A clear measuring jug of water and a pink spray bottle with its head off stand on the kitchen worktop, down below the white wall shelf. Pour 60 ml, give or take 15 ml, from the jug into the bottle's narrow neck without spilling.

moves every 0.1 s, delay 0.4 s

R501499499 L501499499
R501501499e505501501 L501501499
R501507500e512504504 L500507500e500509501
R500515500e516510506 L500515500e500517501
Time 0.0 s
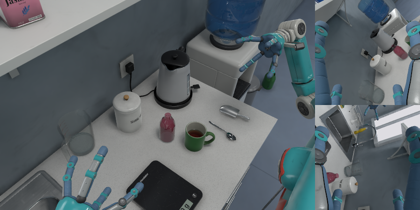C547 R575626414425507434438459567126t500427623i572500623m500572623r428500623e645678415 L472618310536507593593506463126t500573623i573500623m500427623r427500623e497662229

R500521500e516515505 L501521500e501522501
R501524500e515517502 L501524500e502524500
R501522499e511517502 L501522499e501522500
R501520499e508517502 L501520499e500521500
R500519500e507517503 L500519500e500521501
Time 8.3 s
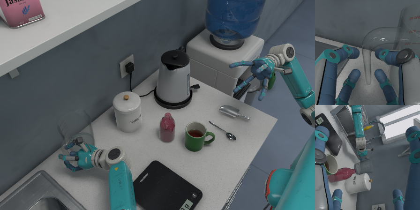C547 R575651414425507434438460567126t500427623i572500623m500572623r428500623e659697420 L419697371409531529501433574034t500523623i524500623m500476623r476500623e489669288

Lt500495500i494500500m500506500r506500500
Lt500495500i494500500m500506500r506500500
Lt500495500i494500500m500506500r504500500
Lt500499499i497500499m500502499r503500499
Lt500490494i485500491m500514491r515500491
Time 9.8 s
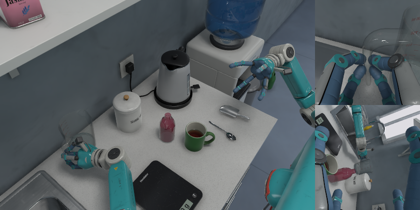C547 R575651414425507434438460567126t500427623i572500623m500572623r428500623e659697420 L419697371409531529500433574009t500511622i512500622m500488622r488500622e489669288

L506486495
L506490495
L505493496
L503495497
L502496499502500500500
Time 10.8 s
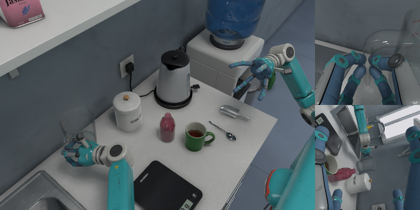C547 R575651414425507434438460567126t500427623i572500623m500572623r428500623e659697420 L422689369409531529501433574010t500511622i512500622m500488622r488500622e485666283

L501496498
hold
hold
hold
L505498498
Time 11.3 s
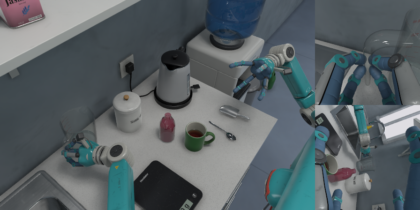C547 R575651414425507434438460567126t500427623i572500623m500572623r428500623e659697420 L422689369409531529501433574010t500511622i512500622m500488622r488500622e485666283

L509498497501499499500
L513498495501498499500
L517497493501497500500
L523499491502497500500
L528499489502496499500
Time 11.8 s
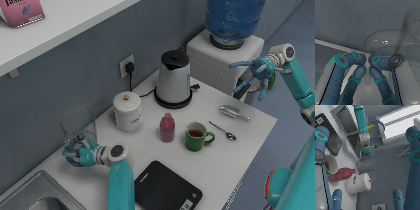C547 R575651414425507434438460567126t500427623i572500623m500572623r428500623e659697420 L423688368409531529500433574010t500511622i512500622m500488622r488500622e485666282

L532499488501495499500
L534498488502495500500i471500477m499531476r530500477
L535500487502495499500
L536499487502494499500
L536499487501494499500e507513502
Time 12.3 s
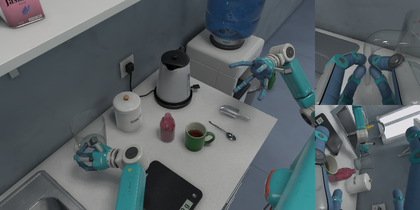C547 R575651414425507434438460567126t500427623i572500623m500572623r428500623e659697420 L434689364408532523495432573010t500511622i512500622m500488622r488500622e485668279

L535500487501495500500
L535499486502495500500
L535500487502495499500
L530502489501495499500
L525506491501496500500
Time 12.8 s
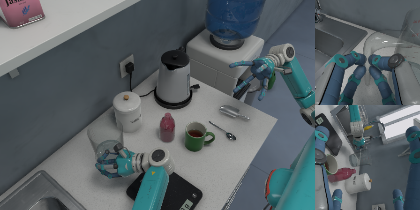C547 R575651414425507434438460567126t500427623i572500623m500572623r428500623e659697420 L453690357406532514487432572010t500511622i511500622m500488622r488500622e487673278

L518509493
L512509496e508513499
L506507498e507512498
L503506499
L501504499
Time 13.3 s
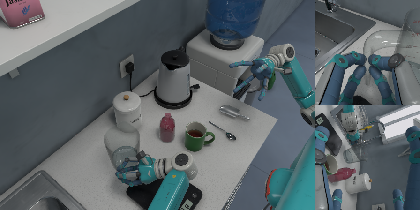C547 R575651414425507434438460567126t500427623i572500623m500572623r428500623e659697420 L469693351406533507481431570010t500511622i511500622m500488622r488500622e491679280

L500503499
L500502500i471500478m499531476r530500478
L501500500m499531476
Lm499531476
Lm499531476
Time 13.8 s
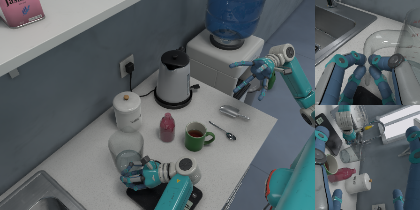C547 R575651414425507434438460567126t500427623i572500623m500572623r428500623e659697420 L471697350406533507481431570010t500511622i511500622m500488622r488500622e493683280

L501499499m499531476
Lm499531475
L501499500500500500500t500483490i477500485m499525483r524500485
Lt500494497i491500496m500509496r509500496
Lt500501500i501500500m500499500r499500500
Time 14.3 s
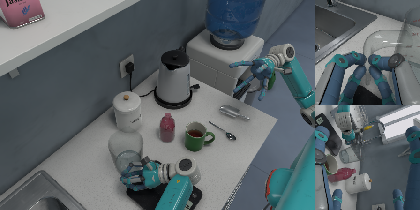C547 R575651414425507434438460567126t500427623i572500623m500572623r428500623e659697420 L471698350406533507481431570010t500511622i512500622m500488622r488500622e494684280

L500498499t500502500i502500500m500498500r498500500
Lt500503499i502500499m500497499r497500499
Lt500504499i503500499m500496499r497500499
L501499499t500512500i512500500m500488500r489500500
Lt500513500i513500500m500487500r487500500
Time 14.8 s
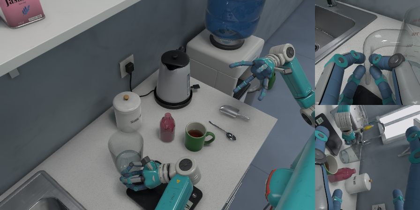C547 R575651414425507434438460567126t500427623i572500623m500572623r428500623e659697420 L471698350406533507481431570013t500513623i514500623m500486623r486500623e494684280

Lt500509501i509500501m500491501r491500501
Lt500503501m500497501r496500501
hold
L504497499500501500500r501500500
L508495499500502500500
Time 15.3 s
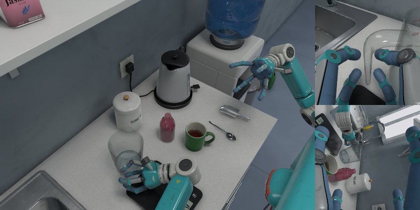C547 R575651414425507434438460567126t500427623i572500623m500572623r428500623e659697420 L471698350406533507481431570036t500525622i524500623m500476622r476500622e493684279

L512493499500503500500e505508498
L516491498500504500500e512518496
L519491497500505500500e515522495
L518491497500504500500e515520496
L514493498501503500500e511514498
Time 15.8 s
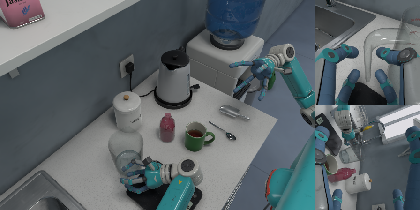C547 R575651414425507434438460567126t500427623i572500623m500572623r428500623e659697420 L473697350406533509483431570039t500526623i526500623m500474623r474500623e493684279

L509494499501502501500e507509499
Le504505499
hold
L501499499
hold
